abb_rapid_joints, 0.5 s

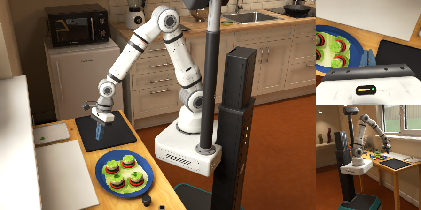R joints -52 15 126 12 25 -31, 330 375 98, 9 25 -96, 95 -31 0, 2. Torso joints 392. Base. Camera -535 1289 870, 47 -76 -45, -85 -52 -1
MoveAbsJ [-51.8,15.5,125.7,12.3,24.6,-30.9], vmax, fine, tool0;
g_MoveTo 1.7;
Set_torso [392.1];
Set_base [0.0,0.0,0.0];

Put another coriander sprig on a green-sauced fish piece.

MoveAbsJ [-68.1,9.3,136.2,3.5,19.2,-7.2], vmax, fine, tool0;
g_MoveTo 0.0;
Set_base [-0.1,0.1,0.0];
